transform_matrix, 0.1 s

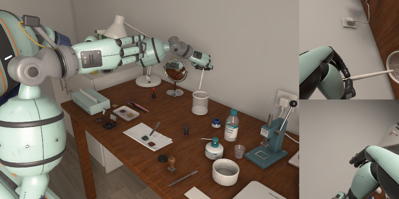R 433 -35 1267, 13 99 -3, 99 -13 0, 96, tips 15 -12 123, 21 106 124, 4 106 125, -13 107 122. L 716 569 970, 26 66 -71, -94 33 -3, 0, tips 18 -38 106, 19 -57 108, 6 -44 67, -10 -41 59. Camera 565 -620 1412, -9 88 -46, 100 9 -3
right matrix: 0.000 0.992 0.125 0.433 0.034 -0.125 0.992 -0.035 0.999 0.004 -0.033 1.267; gripper: 0.096; thumb: 0.015 -0.012 0.123; index: 0.021 0.106 0.124; middle: 0.004 0.106 0.125; ring: -0.013 0.107 0.122
left matrix: -0.214 -0.942 0.259 0.716 -0.673 0.335 0.659 0.569 -0.707 -0.033 -0.706 0.970; gripper: 0.000; thumb: 0.018 -0.038 0.106; index: 0.019 -0.057 0.108; middle: 0.006 -0.044 0.067; ring: -0.010 -0.041 0.059

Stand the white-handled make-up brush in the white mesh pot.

right matrix: -0.010 0.992 0.123 0.429 0.033 -0.122 0.992 -0.035 0.999 0.014 -0.032 1.268
left matrix: -0.215 -0.942 0.258 0.716 -0.673 0.335 0.660 0.568 -0.708 -0.032 -0.706 0.958; thumb: 0.018 -0.041 0.105; index: 0.019 -0.054 0.107
